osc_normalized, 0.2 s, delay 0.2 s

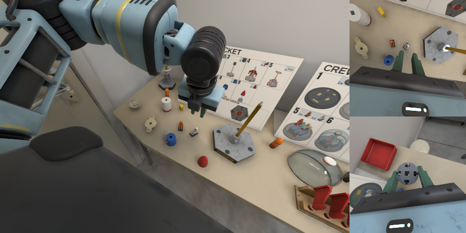R 575 -678 96, 35 -54 -77, -84 -54 -1, 51. L 475 102 151, 25 0 -97, 0 -100 0, 22. Base. Camera 197 38 442, 57 32 -75, 49 -87 0

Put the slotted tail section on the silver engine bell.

[-0.034, 0.300, 0.112, -0.002, -0.003, 0.143, 0.16, 0.000, 0.000, 0.000, 0.000, 0.000, 0.000, 0.60, 0.000, 0.000, 0.000]
